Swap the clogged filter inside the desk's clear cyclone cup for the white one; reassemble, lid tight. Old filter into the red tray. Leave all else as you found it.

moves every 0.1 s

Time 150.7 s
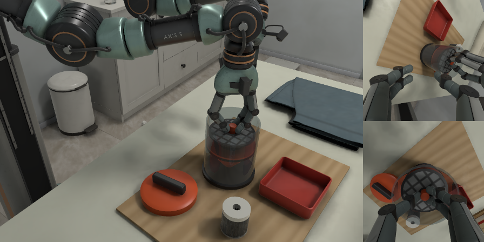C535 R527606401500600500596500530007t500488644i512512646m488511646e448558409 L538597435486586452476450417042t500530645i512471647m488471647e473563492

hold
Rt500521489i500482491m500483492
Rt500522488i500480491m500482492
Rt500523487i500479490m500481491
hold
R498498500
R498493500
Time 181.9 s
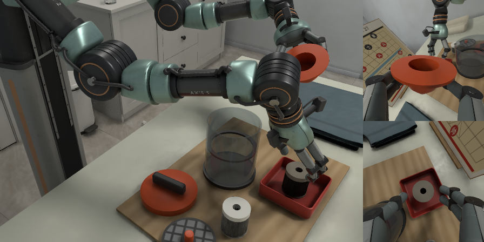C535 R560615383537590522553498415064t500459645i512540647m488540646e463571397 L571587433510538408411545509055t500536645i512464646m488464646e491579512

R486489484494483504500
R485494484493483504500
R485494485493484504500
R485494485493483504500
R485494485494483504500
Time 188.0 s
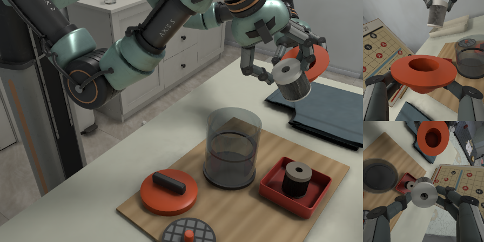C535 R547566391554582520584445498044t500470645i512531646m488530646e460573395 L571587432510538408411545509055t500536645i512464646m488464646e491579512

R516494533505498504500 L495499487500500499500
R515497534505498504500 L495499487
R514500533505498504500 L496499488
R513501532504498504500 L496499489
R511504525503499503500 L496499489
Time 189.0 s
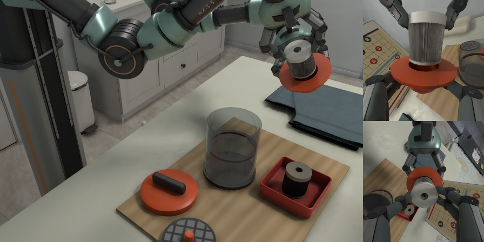C535 R558567413545584531589454497044t500470645i512531646m488530646e471567413 L569587422510538408411545509055t500536645i512464646m488464646e490577505

hold
hold
L499499501
hold
L499499501
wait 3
R500501501
R501503502499501499500
R501504503
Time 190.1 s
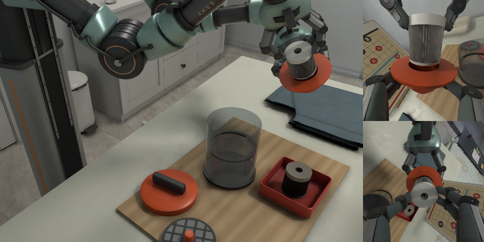C535 R558568413546584530588453496044t500470645i512531646m488530646e471568414 L569588422510538408411545509055t500536645i512464646m488464646e490577505

R501503503
R502503502
R502504502
R502505503
R502507503
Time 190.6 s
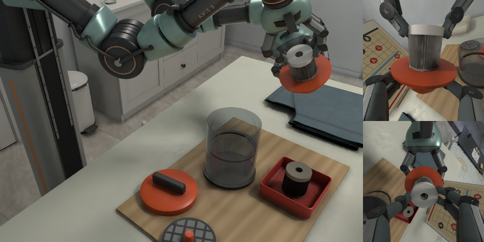C535 R560571414546584529588453496044t500470645i512531646m488530646e470568415 L569588422510538408411545509055t500536645i512464646m488464646e490577505

R503507503
R503506503
R501504503
hold
hold
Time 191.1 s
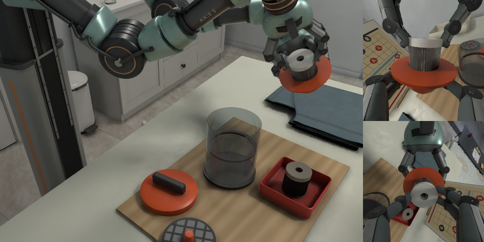C535 R561573416546584529588453496044t500470645i512531646m488530646e470568416 L569588422510538408411545509055t500536645i512464646m488464646e490577505

hold
Lt500475494i500521495m500521496
R499499500 Lt500491499i500507499m500507499
Lt500501500i500499500m500499500
L499498502t500502500i500498500m500498500
L498494512t500503500i500497500m500497500
L496490523500499500500t500503500i500496500m500496500
R498498501 L493488534499499503500t500512500i500487500m500489500
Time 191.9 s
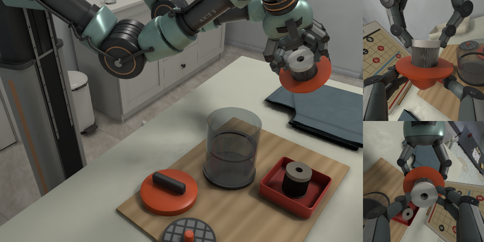C535 R561573415546584530588453496044t500470645i512531646m488530646e470568416 L569586427511538408411545508062t500540645i512461647m488460647e489579508

R497498501499500500500 L490488539498499506500t500519500i500477499m500481500
R491498497496501500500 L486495532496497511500t500523500i500470498m500477500
R484498494493501501500 L484503522495496515500t500526499i500478500m500478500
R481498492492501501500 L483507514494496517500t500517500i500489501m500486500
R483497493493501501500 L484508510494496517500i500494501m500490500
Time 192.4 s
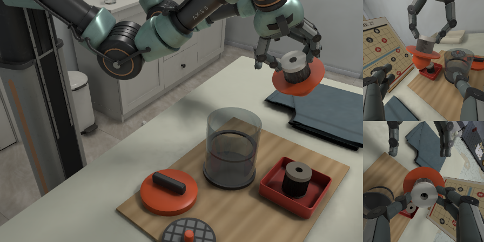C535 R556573413546586522589454499044t500470645i512531646m488530646e468571418 L562584441508533406403525500126t500573646i512429646m488431647e483586520

R490498496496501501500 L485508508494497516500t500503500m500495500
L486507507495497514500t500501500
L490505506496497511500
L493503504497498508500
L495501502
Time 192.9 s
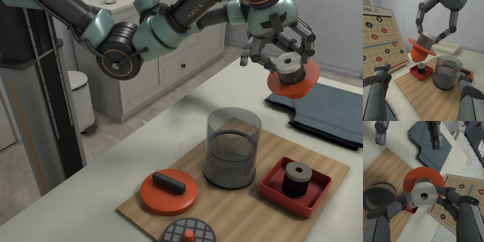C535 R554573412545588518589454500044t500470645i512531646m488530646e468571420 L556588445507526404400501493126t500575646i512426647m488426647e477590524

hold
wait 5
L499499499
hold
hold
hold
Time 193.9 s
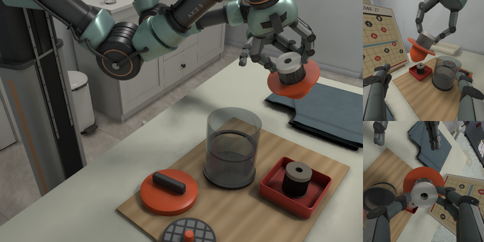C535 R554573412545587518589454500044t500470645i512531646m488530646e468571420 L555588445506526404400500493126t500575646i512426647m488426647e477590524

B497497500
B488490500
B475481500
B465472500
B460467500
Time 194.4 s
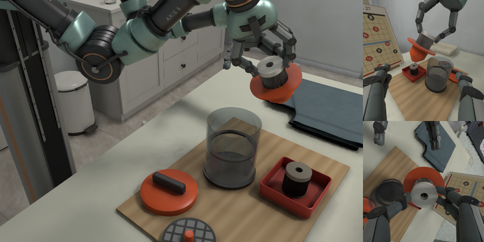C535 R540573407545588518589455500044t500470645i512531646m488530646e456572415 L542588440506525404400500493126t500575646i512426647m488426647e465590520

B461468500
L501501500 B465472500
B475481501
B490492500
hold
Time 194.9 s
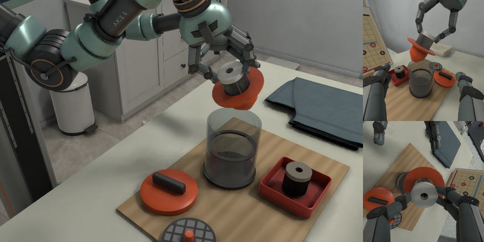C535 R523573400545587518589454500044t500470645i512531646m488530646e438571408 L524588433507526404400501493126t500575646i512426647m488426647e447590513

hold
hold
hold
hold
hold
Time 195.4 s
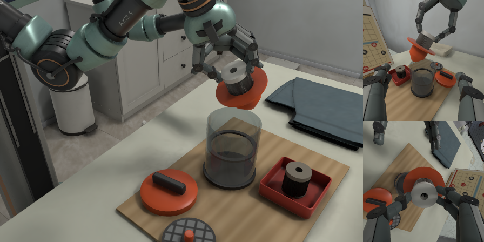C535 R524573400545587518589454500044t500470645i512531646m488530646e439571408 L526588433507526404400501493126t500575646i512426647m488426647e448590513

hold
hold
hold
hold
hold
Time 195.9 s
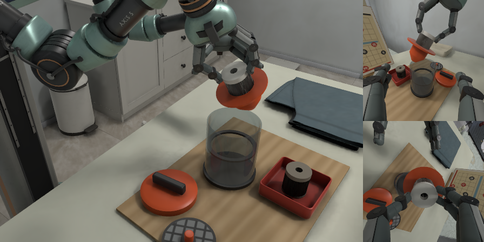C535 R524573400545588518589454500044t500470645i512531646m488530646e438571408 L526588433506526404400500493126t500575646i512426647m488426647e448590513

hold
hold
hold
R500504500499500503500
R500508500498500506500
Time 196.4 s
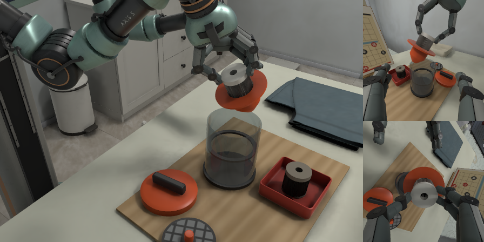C535 R524574400542589517590457500044t500470645i512531646m488530646e439571408 L526588433506526404400500493126t500575646i512426647m488426647e448590513

R500512501497500508500
R501515500496500510500
R501516500495500510500
R501514500495500509500
R500511500497500508500
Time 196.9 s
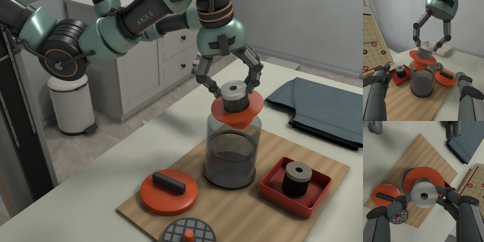C535 R525583400526596510596474503044t500470645i512531646m488530646e442567410 L526588433507526404400500493126t500575646i512426647m488426647e448590513

R500508500498500505500
R499504500499500502500
hold
R499498500500500500500
hold
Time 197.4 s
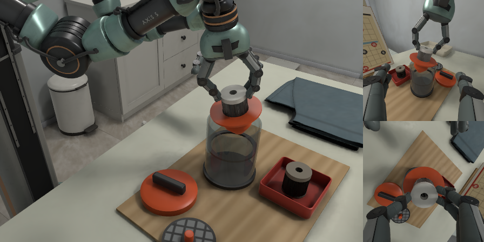C535 R525585400522597509597478503044t500470645i512531646m488530646e443565410 L526588433506526404400500493126t500575646i512426647m488426647e448590513

hold
hold
hold
R498499499
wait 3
R501504501499500503500 L499508497
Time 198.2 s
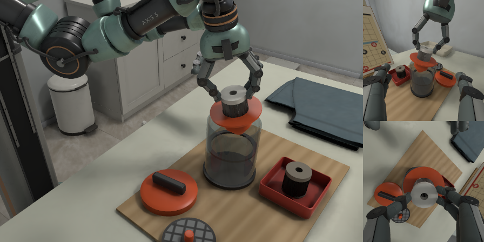C535 R525585400522597509597477503044t500470645i512531646m488530646e443565410 L526588433506526404400500493126t500575646i512426647m488426647e448590513

R503508502498500506500 L499517494
R504509502497500506500 L499521492
R502508501498500505500 L499520492
R499506501 L499521492
R497505500 L499521492
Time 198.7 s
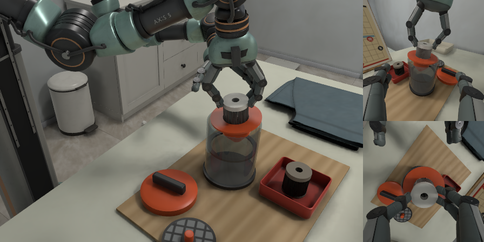C535 R527590401513599506599487504044t500470645i512531646m488530646e446562410 L526599429506525404400500494126t500575646i512426647m488426647e446590510

R497505499 L499521492
R497505499 L499521492
R498505499t500530489m500474491 L500521492
R498505500 L500521492
R498506500499500501500 L499519493
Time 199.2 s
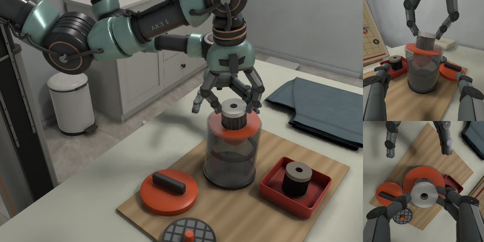C535 R526593400513599506599487504044t500470645i512531646m488530646e445563410 L527611425506525403400500494126t500575646i512426647m488426647e447589507

R499507501 L499516494
R501506501499500503500 L499508497
R501505501498500505500
R502503501498500505500
R502503502498500505500
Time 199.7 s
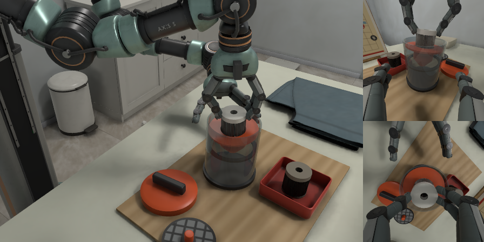C535 R527597400506600503600494504044t500469645i512531646m488530646e447560410 L527616423506526404400500493126t500575646i512426647m488426647e448588506

hold
R499500501 L499499500500501500500
hold
R498499500500500500500
hold
